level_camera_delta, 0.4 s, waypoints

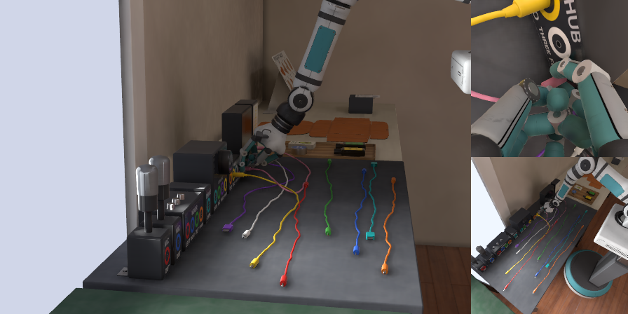R 35 480 2033, -57 81 11, -7 -18 98, 17, tips 0 16 126, 17 -8 148, 7 13 147, 15 -10 104, 22 8 80. Base. Camera 519, 0 21 98, 100 0 0

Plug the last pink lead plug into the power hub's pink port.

R500500500500500501516t500517470i499514498m511492499r497493489l498498514 B500500500
